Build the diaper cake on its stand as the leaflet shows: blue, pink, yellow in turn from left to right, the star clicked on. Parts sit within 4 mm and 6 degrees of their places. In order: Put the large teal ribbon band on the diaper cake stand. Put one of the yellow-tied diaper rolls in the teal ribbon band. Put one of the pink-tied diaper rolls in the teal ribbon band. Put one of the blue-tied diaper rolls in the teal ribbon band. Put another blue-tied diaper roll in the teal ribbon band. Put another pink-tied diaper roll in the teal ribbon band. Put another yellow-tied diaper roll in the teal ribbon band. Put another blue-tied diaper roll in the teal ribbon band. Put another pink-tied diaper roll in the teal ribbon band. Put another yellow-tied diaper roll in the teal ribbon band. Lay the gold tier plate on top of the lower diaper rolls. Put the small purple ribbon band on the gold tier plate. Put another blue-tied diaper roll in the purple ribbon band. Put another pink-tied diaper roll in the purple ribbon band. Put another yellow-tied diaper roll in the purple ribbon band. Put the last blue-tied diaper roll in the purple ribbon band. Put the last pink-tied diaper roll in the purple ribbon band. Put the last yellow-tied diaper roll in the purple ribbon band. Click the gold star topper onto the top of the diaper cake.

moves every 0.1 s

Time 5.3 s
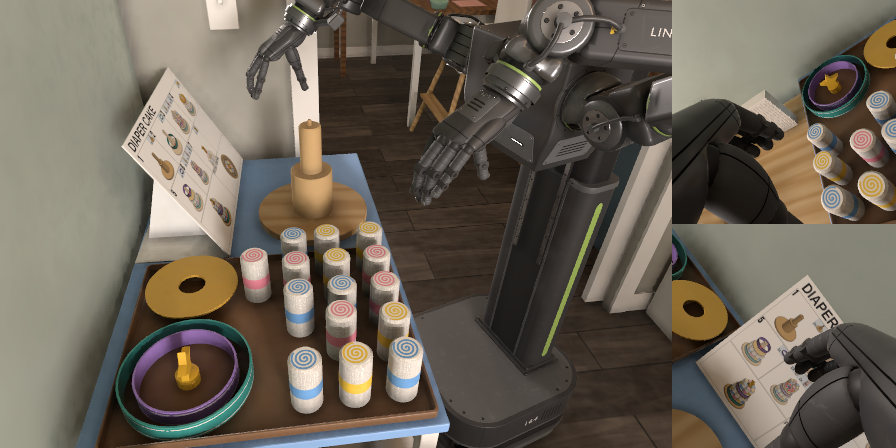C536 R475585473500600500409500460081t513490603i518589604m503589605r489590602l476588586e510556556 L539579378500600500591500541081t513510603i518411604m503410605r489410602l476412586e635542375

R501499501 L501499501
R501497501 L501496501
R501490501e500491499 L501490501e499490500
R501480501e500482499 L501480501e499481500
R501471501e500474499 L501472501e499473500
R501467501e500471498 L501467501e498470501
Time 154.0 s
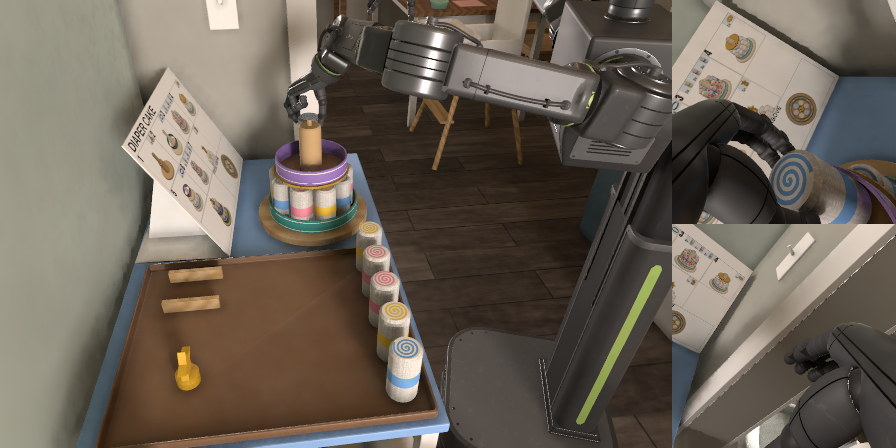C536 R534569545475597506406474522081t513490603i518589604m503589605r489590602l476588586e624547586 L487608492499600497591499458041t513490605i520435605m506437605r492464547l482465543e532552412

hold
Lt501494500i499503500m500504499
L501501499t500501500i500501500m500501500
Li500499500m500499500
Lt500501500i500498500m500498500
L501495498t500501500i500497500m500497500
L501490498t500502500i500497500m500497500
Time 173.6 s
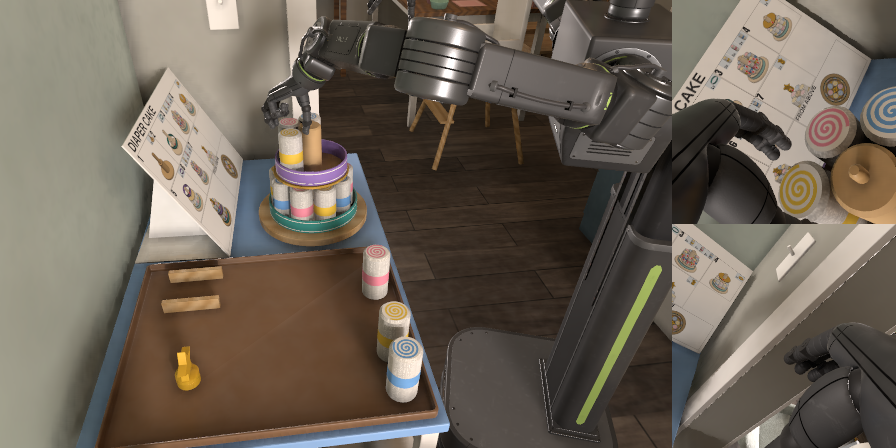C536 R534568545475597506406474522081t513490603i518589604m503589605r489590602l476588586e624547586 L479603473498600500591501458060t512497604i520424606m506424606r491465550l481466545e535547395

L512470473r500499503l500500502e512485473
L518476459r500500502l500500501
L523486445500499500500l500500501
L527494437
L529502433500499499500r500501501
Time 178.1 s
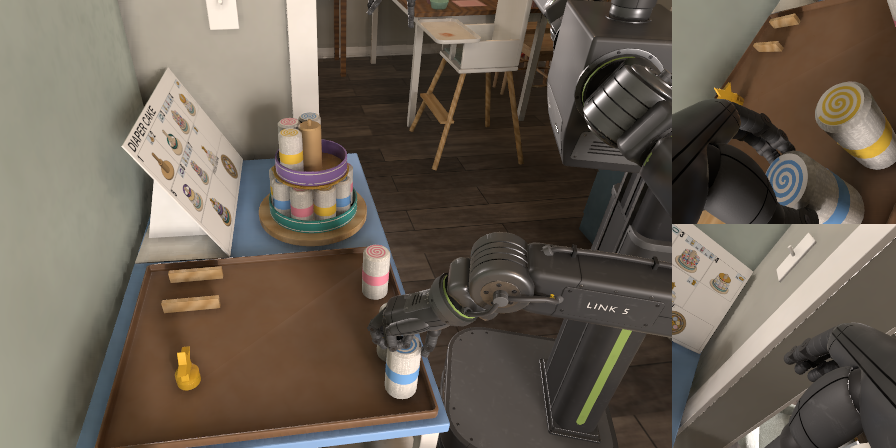C536 R534568545475597506406474522081t513490603i518589604m503589605r489590602l476588586e624547586 L527635360500600500594500466042t512487605i520433605m506432605r491466553l483467548e621590337

L501450501500493500500r500500498l500500498e498498499
L497441505500493501500r500500498l500500498e491494497
L493439512e481487494
L484443524499497500500t501487498i499506499r500500498l500499498e469475490
L476449536
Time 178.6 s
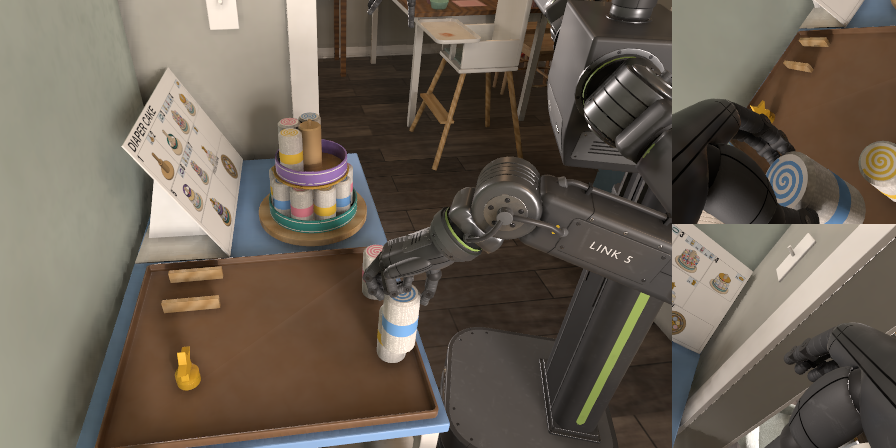C536 R534568545475597506406474522081t513490603i518589604m503589605r489590602l476588586e624547586 L524611364499600500597500474042t513488604i520434605m506433605r492466550l482467545e617586336

L471458548500498500500
L469465555500497500500r500499498l500499499
L469470560501495500500
L471474563501494500500
L473475565501492501500
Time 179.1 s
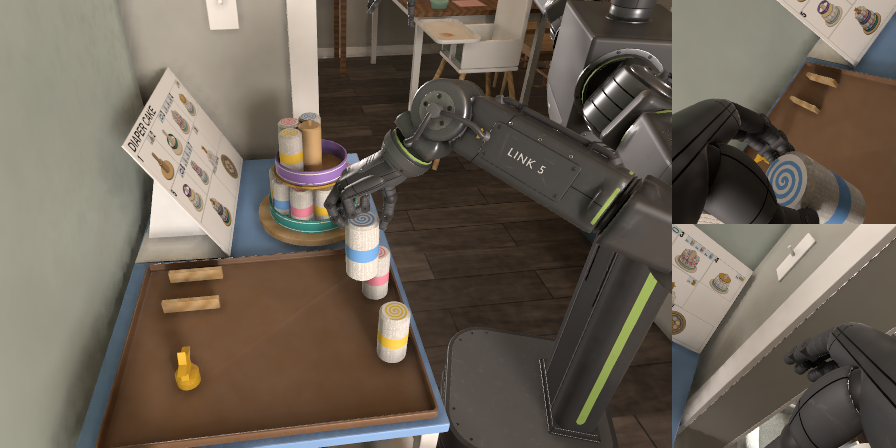C536 R534568545475597506406474522081t513490603i518589604m503589605r489590602l476588586e624547586 L511598387501600500598499480042t513488604i520434605m506433605r492465548l482466543e593572335

L475476566500491501500
L477476567500490501500e435459529
L479475567500489501500e438457535
L482474567500488501500e443450543
L484472567501486501500e450442551
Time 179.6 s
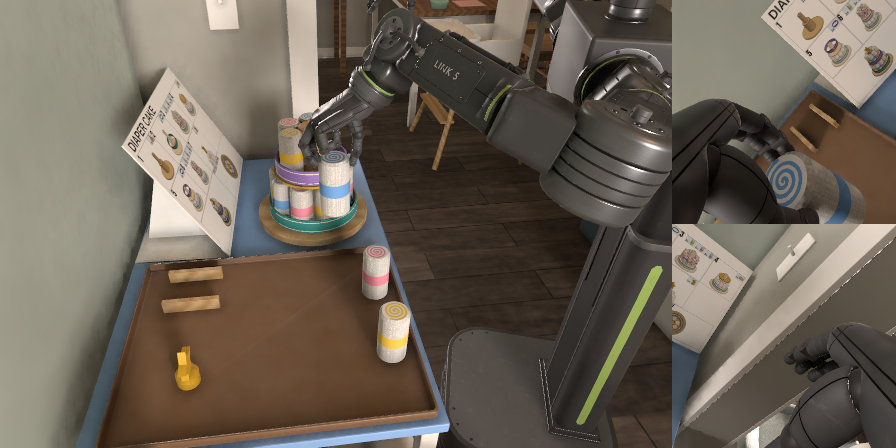C536 R534568545475597506406474522081t513490603i518589604m503589605r489590602l476588586e624547586 L501588414500600500600500495042t513488604i520434605m506433605r492465548l482466543e567555346

L486471567501485501500e458435560
L487470567500484501500e467430568
L488471567500483501500e476430577
L488472567500482501500e485434584
L488475568500482501500e493441591
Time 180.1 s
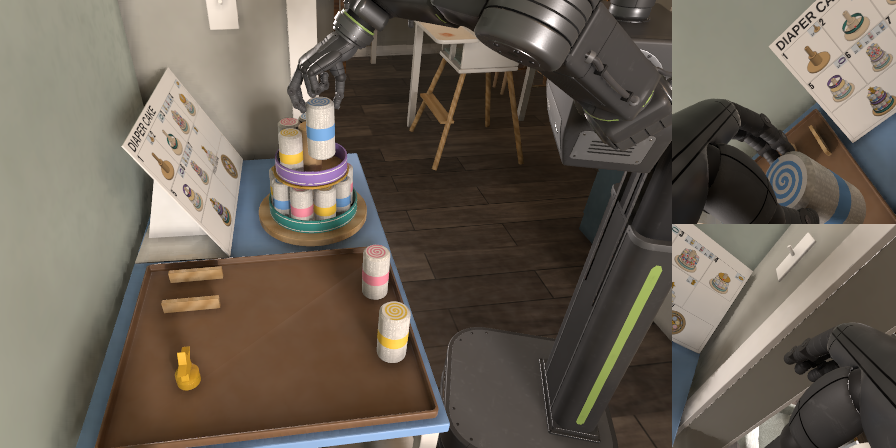C536 R534568545475597506406474522081t513490603i518589604m503589605r489590602l476588586e624547586 L495577441501600500598499518042t513488604i520434605m506433605r492465548l482466543e553528374

L488479568500482501500e497454594
L489489566500483501500e499469592
L491500561501485501500e497486583
L494514547501488501500
L496522531501491501500
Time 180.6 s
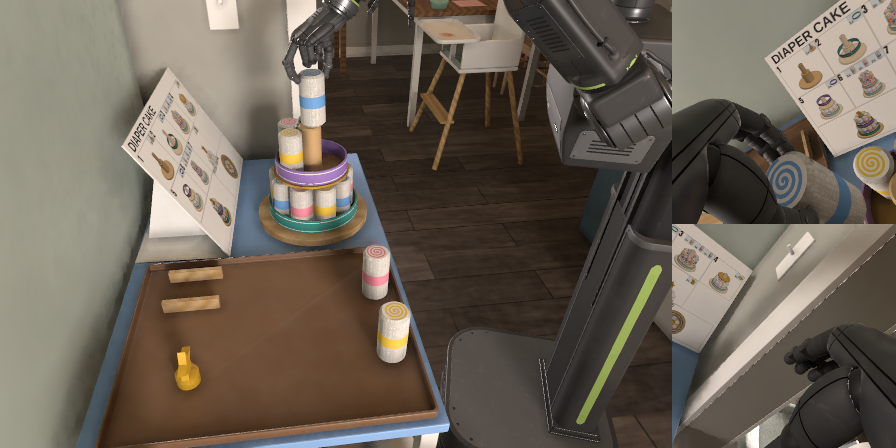C536 R534569546475597506406474522081t513490603i518589604m503589605r489590602l476588586e624547586 L491576466500600500592500539042t513488604i520434605m506433605r492465548l482466543e551516409

L498520515
hold
hold
hold
hold
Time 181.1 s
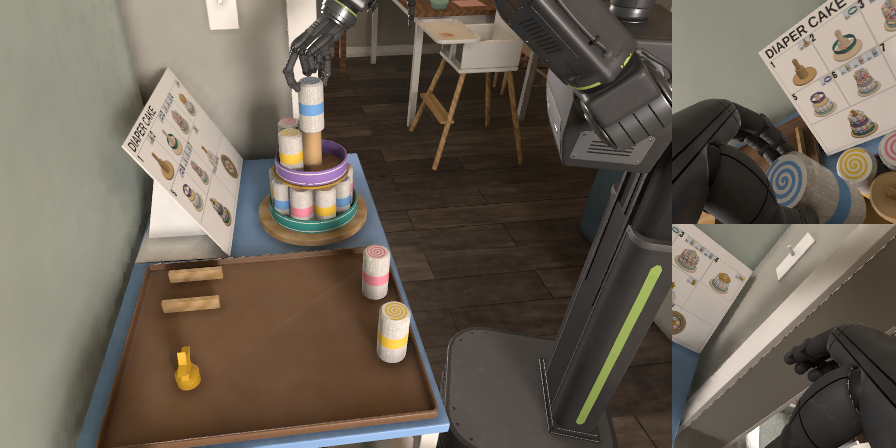C536 R534568545475597506406474522081t513490603i518589604m503589605r489590602l476588586e624547586 L490580469500600500591500542042t513488604i520434605m506433605r492465548l482466543e550518414

hold
hold
hold
L501500497
hold
hold
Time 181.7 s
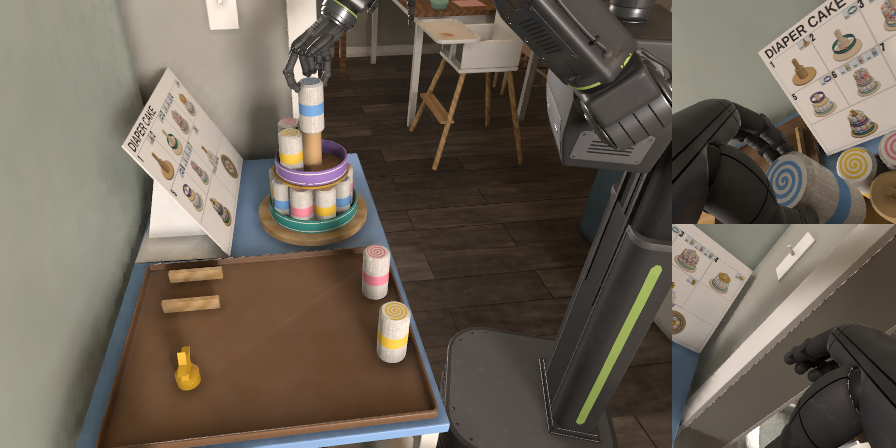C536 R534569545475597506406474522081t513490603i518589604m503589605r489590602l476588586e624547586 L490580469500600500591500542042t513488604i520434605m506433605r492465548l482466543e550518414

L501499498
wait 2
L502511498499500501500
L504524499498499501500
L503539499
L502547499
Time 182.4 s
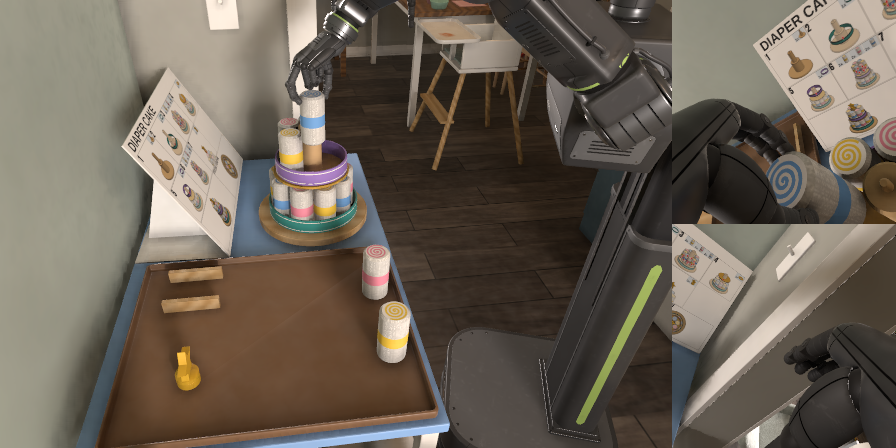C536 R534568545475597506406474522081t513490603i518589604m503589605r489590602l476588586e624547586 L491588469499600499590502543042t513488604i520434605m506433605r492465548l482466543e548520415

L501548498
L501544498e484523503
L500536498
L500530498
L499522498
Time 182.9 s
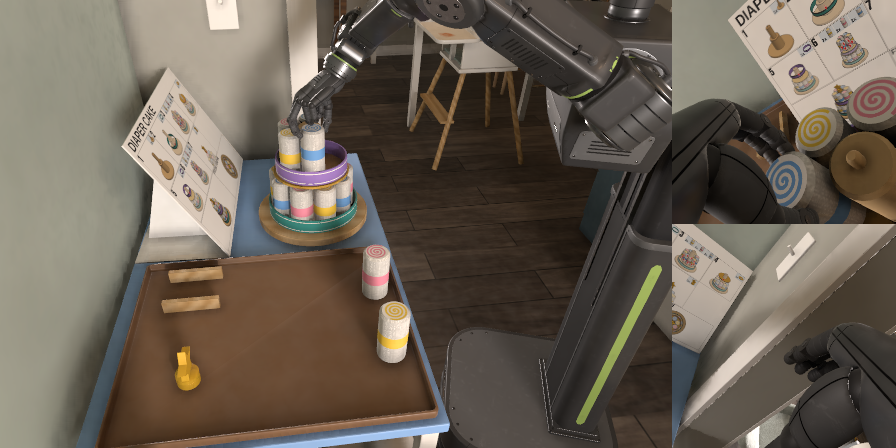C536 R534568545475597506406474522081t513490603i518589604m503589605r489590602l476588586e624547586 L490604468499600498590502543042t513487604i520434605m506433605r492465548l482466543e543528416

L498515498
L497508498
L498504498e495508498
L499502499e494510496
L500501499e494510495
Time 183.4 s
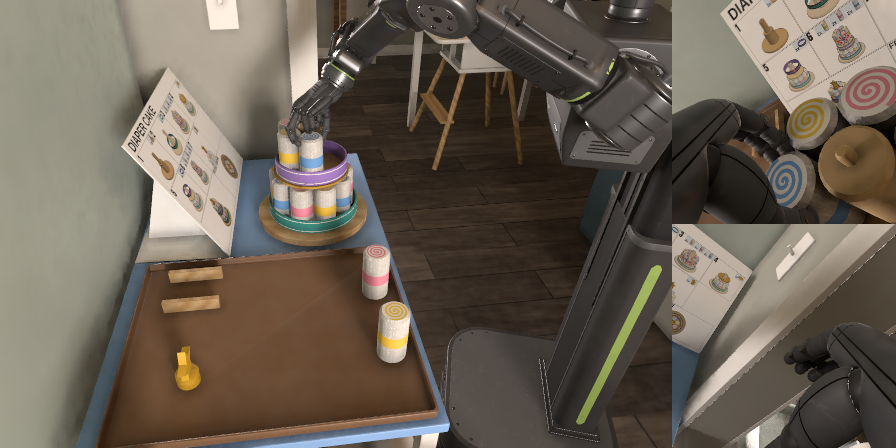C536 R534568545475597506406474522081t513490603i518589604m503589605r489590602l476588586e624547586 L489608468499600498590502543042t513487604i520434605m506433605r492465548l482466543e541531416

L500501499
hold
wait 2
L501500499t501494500i500503500m500503500
L501501499t500501500i500501500m500501500
Li500499500m500499500
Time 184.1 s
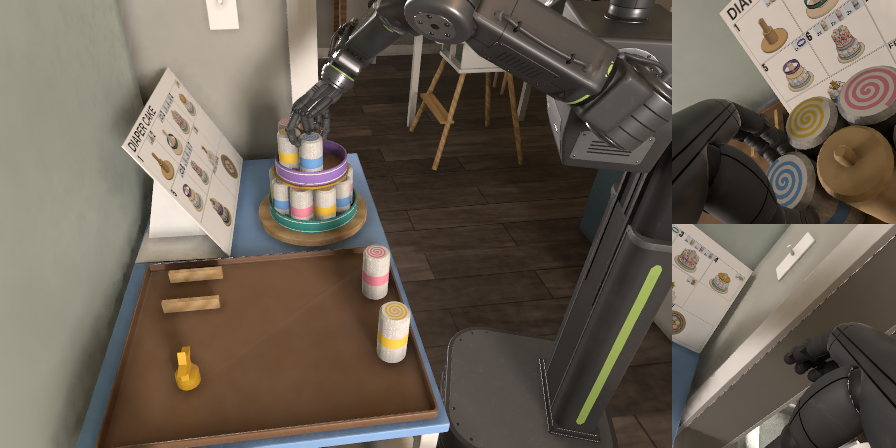C536 R534568545475597506406474522081t513490603i518589604m503589605r489590602l476588586e624547586 L489608468499600498590502543044t513489604i520434605m506432605r492465548l482466543e540533415

Lt500501500i500498500m500498500
L501496499t500501500i500497500m500497500
L501490498t500502500i500497500m500497500
L501482498t500508500i500492500m500493500r500500502l500501502
L501477498500501500500r500501503l500501504
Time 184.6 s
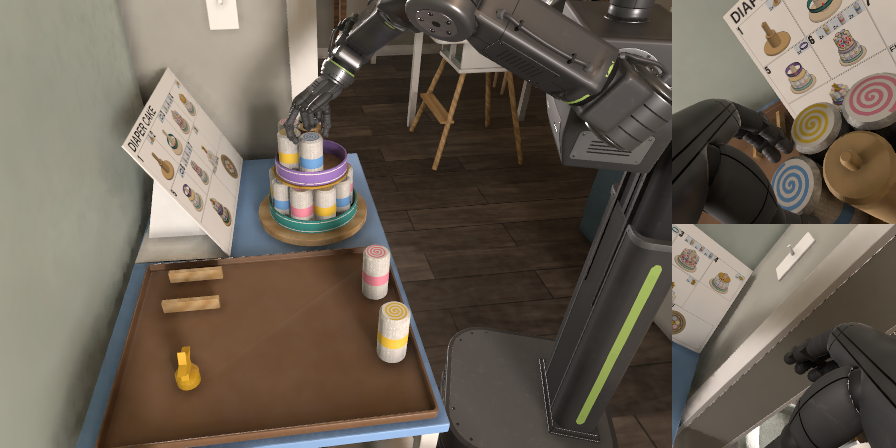C536 R534569545475597506406474522081t513490603i518589604m503589605r489590602l476588586e624547586 L489605468499600499590502543055t513494605i520427605m506426605r492466549l482466544e540532415

L503470495500504500500
L506466489500508500500t500502500r500500505
L513466477500513500500r500500504l500500501
L520471465500518500500l500500501e517480448
L526482455500522500500r500500502l500500501e520486436
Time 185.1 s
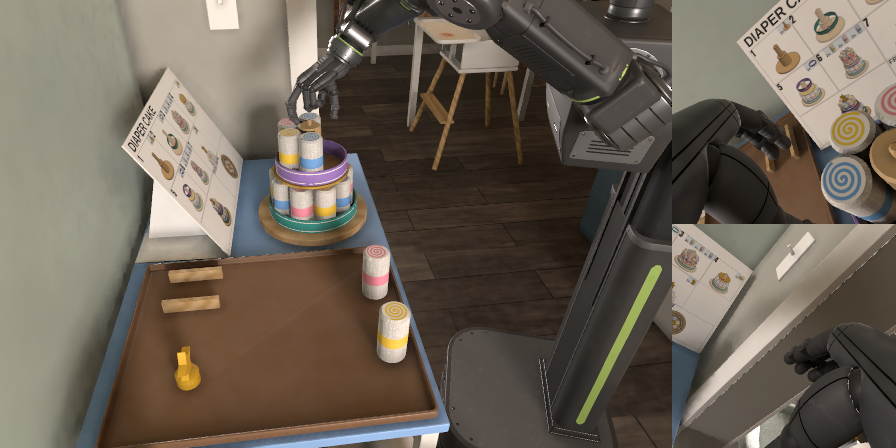C536 R534569546475597506406474522081t513490603i518589604m503589605r489590602l476588586e624547586 L493593461498600499596502528061t513498605i520424605m506424605r492466554l481467548e544525404

L528493451500524499500l501500501e521495430
L529504450500525499500l501500502e520509427
L528511452500525499500e517526424
L526518454500526499500e516542424
L525522456500526499500e517554427
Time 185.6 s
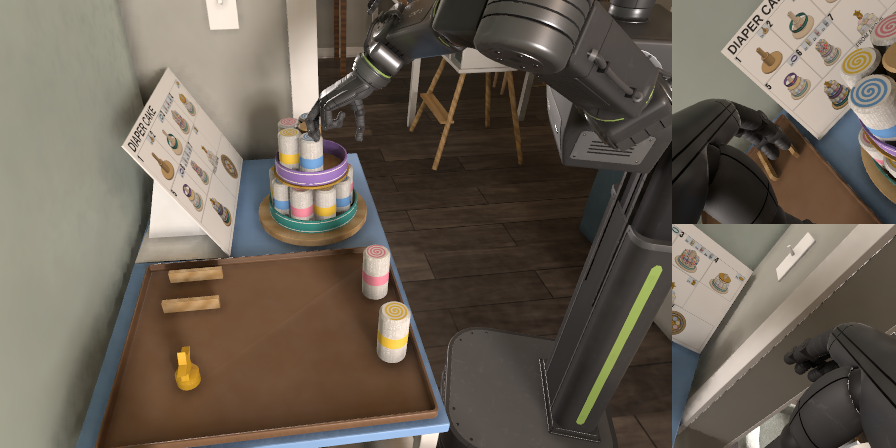C536 R534569545475597506406474522081t513490603i518589604m503589605r489590602l476588586e624547586 L504595442498600499600502493061t513498605i520424605m506424605r492466555l482467550e552529374

L524526458500526499500e522560431
L524528459500525499500e528561438
L524531461500525499500e534559446
L523534462500525499500e540556452
L522539462500525499500
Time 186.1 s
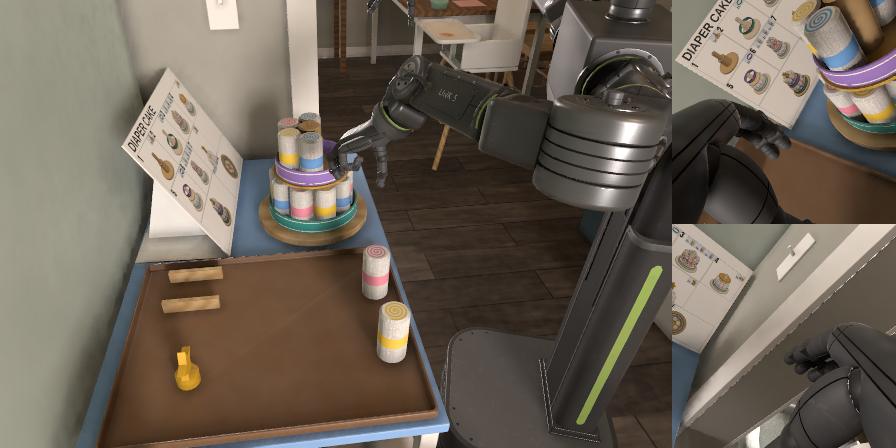C536 R534568545475597506406474522081t513490603i518589604m503589605r489590602l476588586e624547586 L513608426499600500591500458061t513498605i520424605m506424605r492466555l482467550e564553349

L521543463500525500500
L519548466500524500500
L517551471500522500500
L512548480500517500500
L507541489500512500500
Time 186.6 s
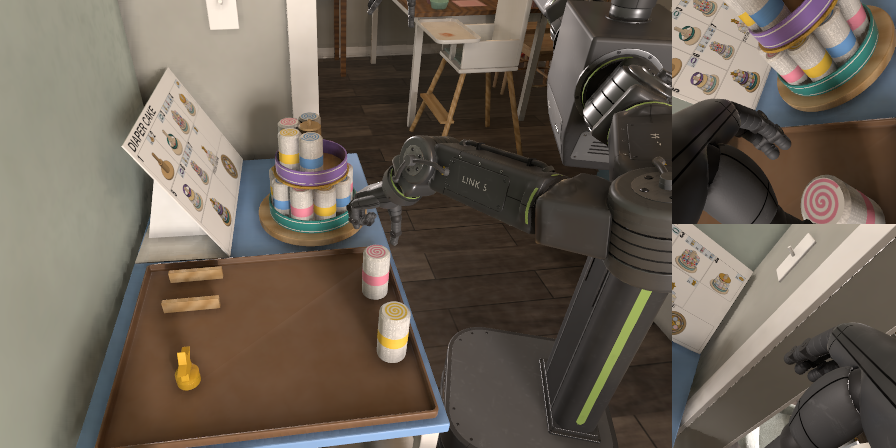C536 R534568545475597506406474522081t513490603i518589604m503589605r489590602l476588586e624547586 L519625414500600500575500434061t513498605i520424605m506424605r492466555l482467550e579568339

L503527495
hold
hold
L502500500
hold
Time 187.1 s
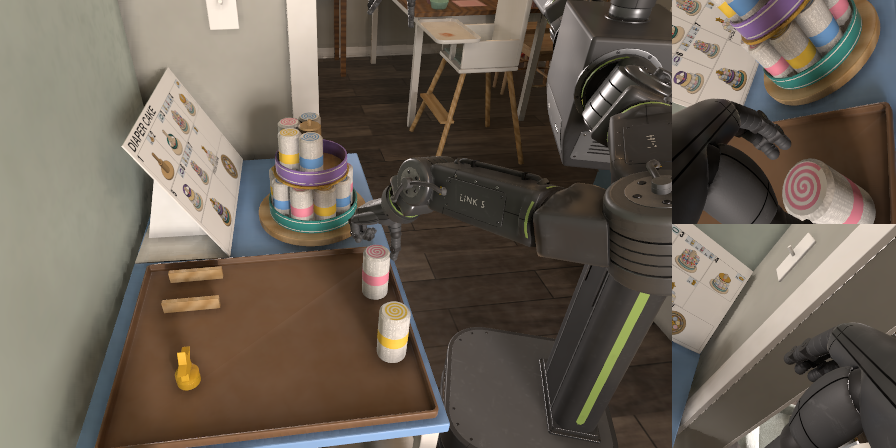C536 R534568545475597506406474522081t513490603i518589604m503589605r489590602l476588586e624547586 L520632413500600500572500430061t513498605i520424605m506424605r492466555l482467550e580569338

hold
hold
hold
L501499502
hold
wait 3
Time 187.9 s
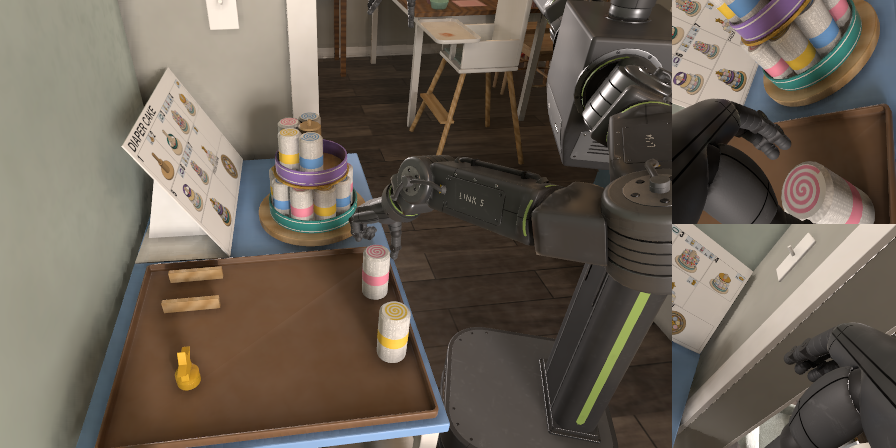C536 R534568545475597506406474522081t513490603i518589604m503589605r489590602l476588586e624547586 L520632414500600500572500430061t513498605i520424605m506424605r492466555l482467550e579569339

L501509500t500495500i500506500m500506500
L501517499t500489500i500512500m500511500
L501518499t500488500m500512500e494504502
L501512499t500496500i500502500m500501500e496504502
Re499502501 Lt500492499i500503500m499502499r500500498l500500498e498504501
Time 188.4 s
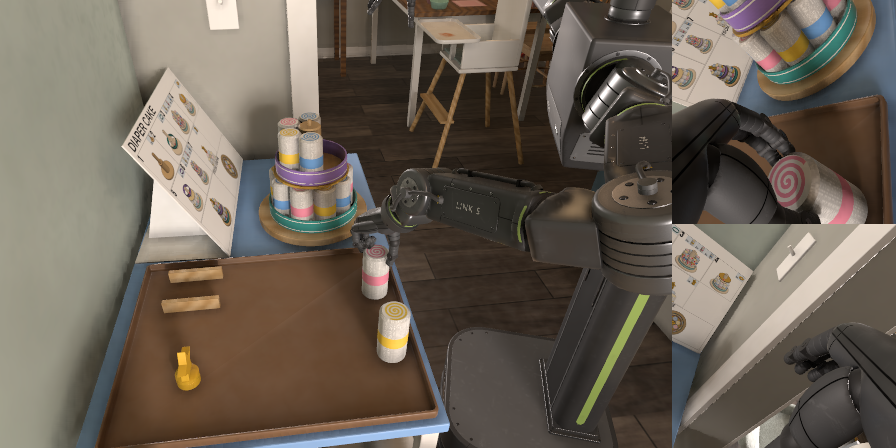C536 R534569545475597506406474522081t513490603i518589604m503589605r489590602l476588586e624548586 L520637414500600500572500430044t513490605i520433605m506433605r492466555l482467550e578570339

L500500500t501488499i499505500m499504499
L501492500500501500500r500500497
L501482500500503500500t501489499i499508499m500507499l501500498
L501467500500506500500t501488499i500509499r500500498
L501455501500508500500t500488498r500500498l500500498
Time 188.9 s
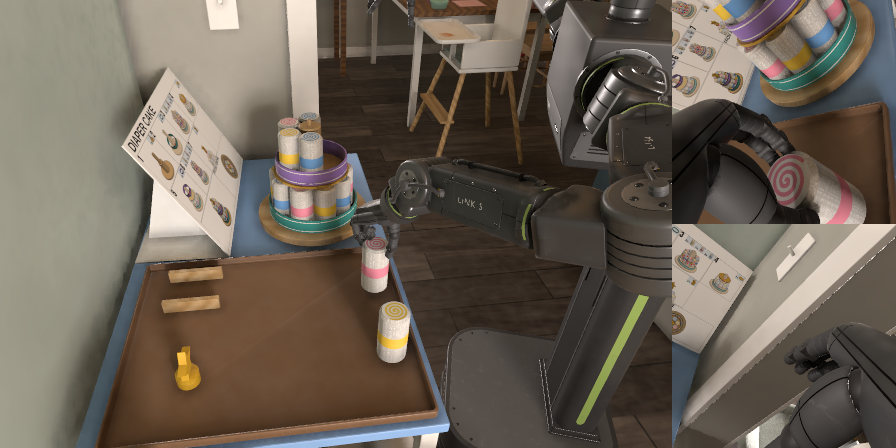C536 R534568545475597506406474522081t513490603i518589604m503589605r489590602l476588586e623548587 L520631413500600500569500428042t513488605i520434605m505434605r492466552l483467547e579570339

L499446506500510500500r500500498l500500498
L497443513500511500500
L494443524500512500500t501487498i499507499r500500498l500500498
L491445533500513500500
L488447541500514500500
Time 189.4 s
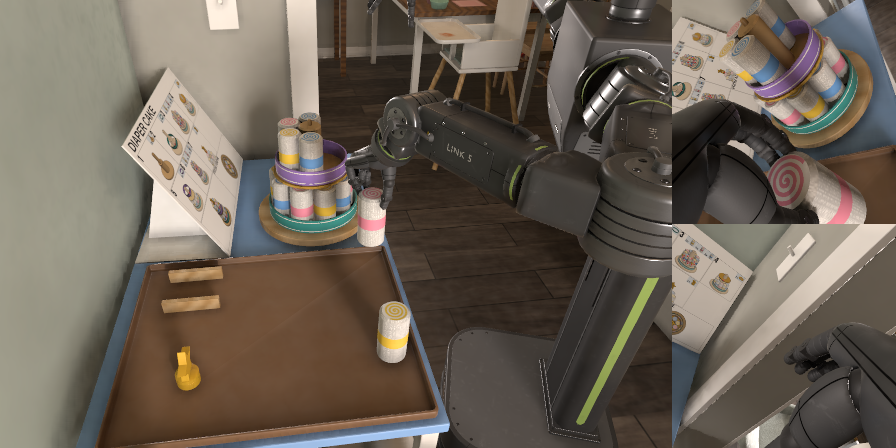C536 R534568545475597506406474522081t513490603i518589604m503589605r489590602l476588586e623548587 L517609421500600500556500417042t512488604i520435605m505434605r492467549l482467544e575566341

L487449545500514500500r500499499l500499499
L486451548500515500500e457468532
L486452549500515500500
L486454550500516500500r499499499l500499499
L485455551501515500500
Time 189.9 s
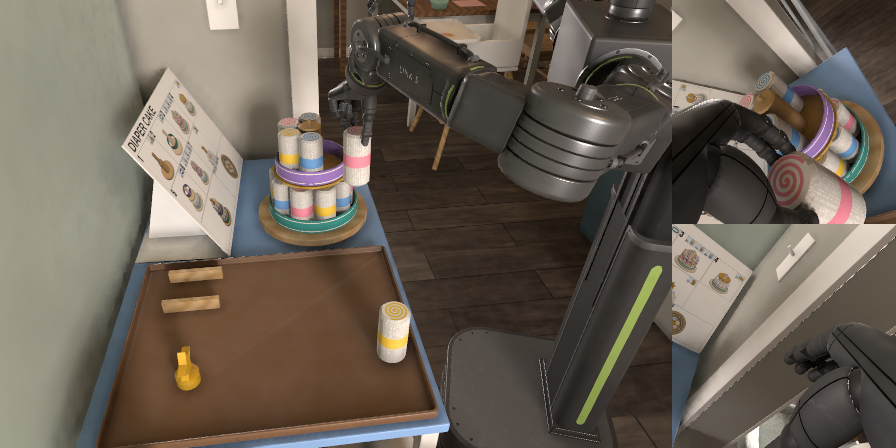C536 R534568545475597506406474522081t513490603i518589604m503589605r489590602l476588586e624548587 L511589441500600499538499407042t512488604i520435605m505434605r492465548l482465543e558553354

L485458553501515500500
L484461555501515500500
L484466557501515501500i498507499r500499499e468480556
L484473558501514501500e471483559
L484484555500512501500
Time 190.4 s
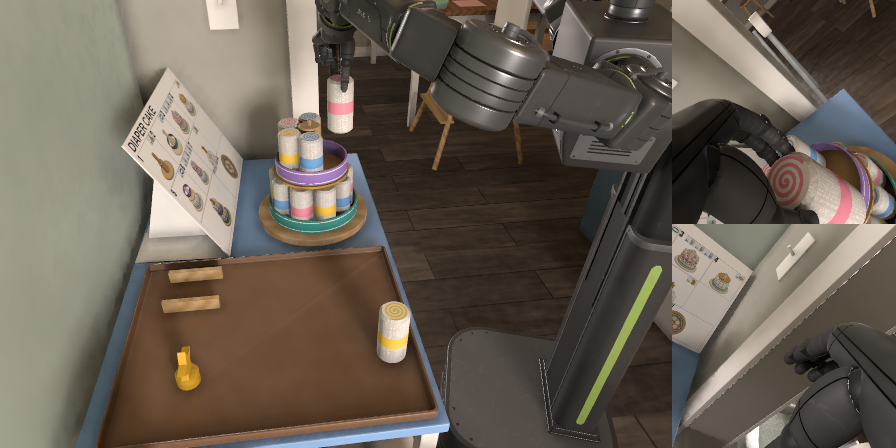C536 R534568545475597506406474522081t513490603i518589604m503589605r489590602l476588586e624548587 L504575463501600499517499402042t512488604i519434605m505434605r491464547l482465542e544545375

L486497549500510501500
L489511537501507501500
L493520524501505501500
L496518512501503501500
L499511504
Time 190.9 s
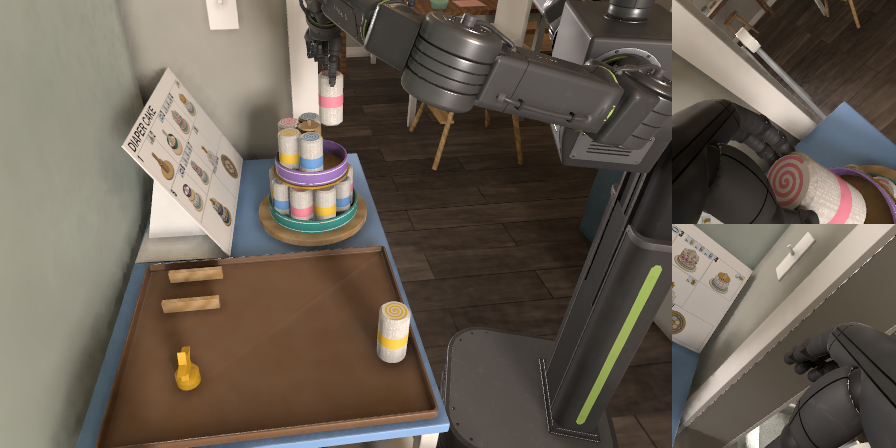C536 R534569545475597506406474522081t513490603i518589604m503589605r489590602l476588586e624548587 L500580476500600500508500400042t512488604i519434605m505434605r491464547l482465542e537546389

hold
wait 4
L501500498
hold
hold
hold
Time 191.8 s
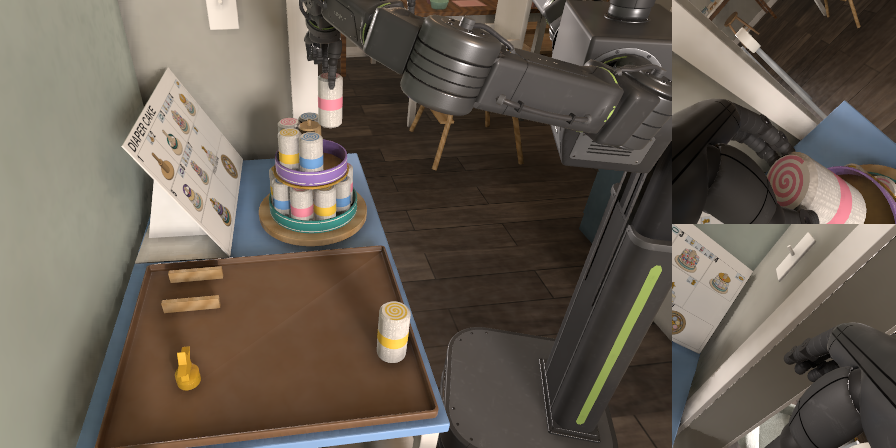C536 R534568545475597506406474522081t513490603i518589604m503589605r489590602l476588586e624548587 L500580476500600500508500400042t512488604i519434605m505434605r491464547l482465542e537547389

L502511497501500499500
L503524496502500499500
L503539496e498516492
L502547497
L502546498
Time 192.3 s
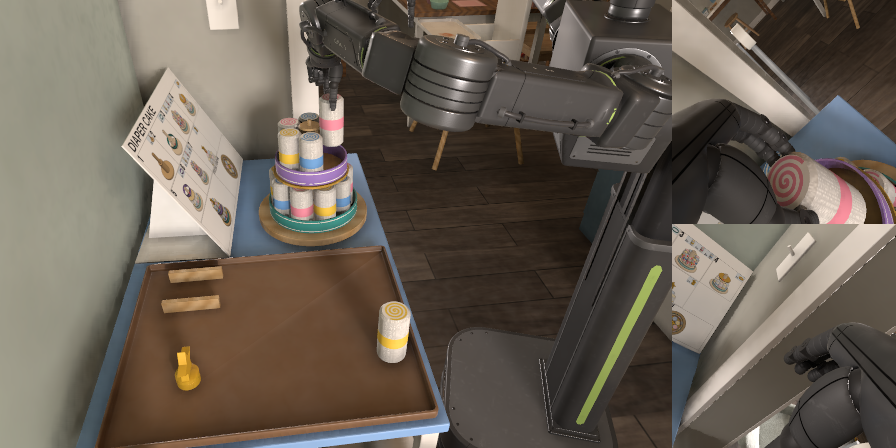C536 R534568545475597506406474522081t513490603i518589604m503589605r489590602l476588586e624548587 L500593475501600501508501400042t512488604i519434605m505434605r491464547l482465542e536551387

L502542499
L502534499
L501529498
L501523497
L500517496
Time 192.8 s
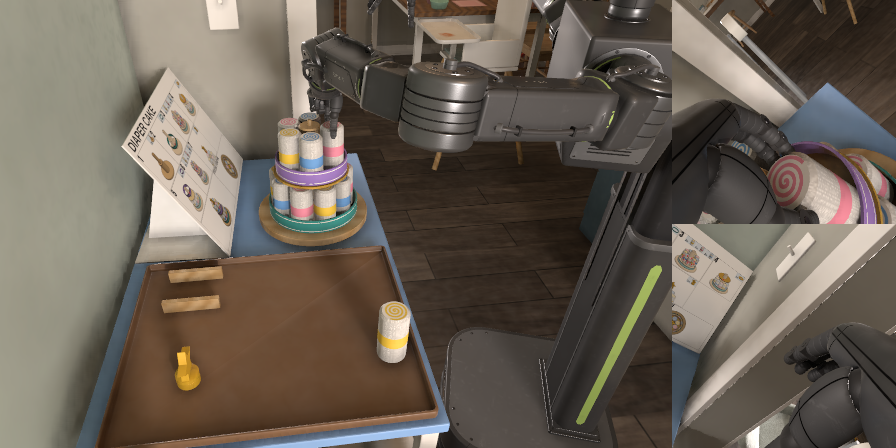C536 R534568545475597506406474522081t513490603i518589604m503589605r489590602l476588586e624548587 L500606475501600502508501400042t512488604i519434605m505434605r491464547l482465542e535558386

hold
L501504498
L501501499
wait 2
L501500499t501490499i499506499m501504499
Lt500497500i500502500m500501500
L501501499t500501500i500499500m500499500
L501500499t500501500i500499500m500499500
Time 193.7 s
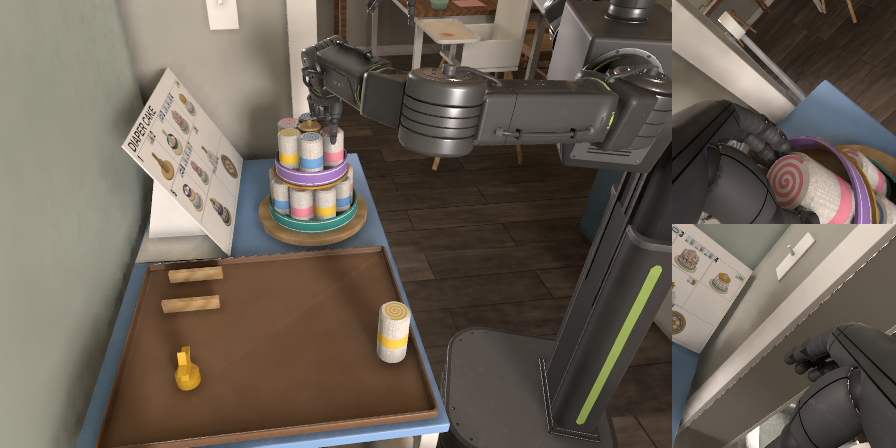C536 R534568545475597506406474522081t513490603i518589604m503589605r489590602l476588586e624548587 L500608475501600502508502400043t512489605i520434605m505433605r491464547l482465542e535559386

L501496499t500502500i500498500m500498500
L501490499t500502500i500498500m500498500e500494502
L501483499t500505500i500494500m500495500r500501501l500500501e501491501
L501477498t500507500i500492500m500493500l501502502e502488500
L503471494r500501505l500501503
